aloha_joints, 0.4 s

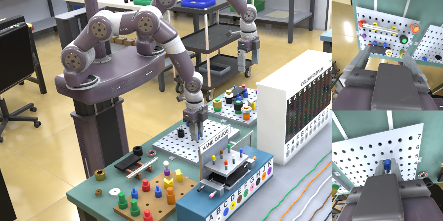R joints -33 47 27 82 -1 24 34, 414 39 61, 0 -1 -100, 0 -100 1, 21. L joints 34 34 6 101 0 39 -34, 403 424 215, 0 0 -100, 0 -100 0, 94. Torso joints 827. Base. Camera 1320 -1019 892, -63 63 -46, 74 67 -10
[0.599, 0.593, 0.112, 1.764, 0.000, 0.673, -0.599, 1.00, -0.574, 0.819, 0.476, 1.429, -0.013, 0.420, 0.586, 0.22, 0.827, 0.000, 0.000, 0.000]

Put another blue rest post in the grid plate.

[0.598, 0.593, 0.112, 1.764, 0.000, 0.672, -0.598, 1.00, -0.795, 0.846, 0.459, 1.390, 0.006, 0.453, 0.783, 0.00, 0.827, 0.000, 0.000, 0.000]
